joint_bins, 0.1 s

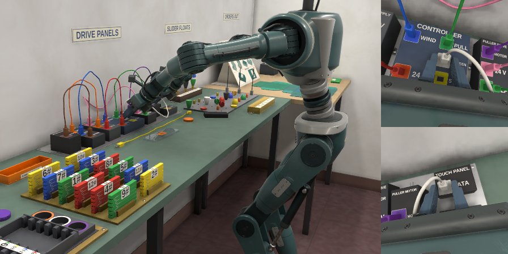R joints 79 4 -108 60 39 -53 85, 663 -2 848, 71 0 -70, 0 -100 0, 28. L joints 78 47 -105 89 34 -42 75, 625 266 852, 71 1 -71, 1 -100 0, 28. Torso joints 396. Base. Camera -287 1636 1282, 40 -87 -28, -90 -43 4

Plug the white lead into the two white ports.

129 130 128 134 127 125 130 64 129 129 128 131 128 126 128 64 128 128 128 128
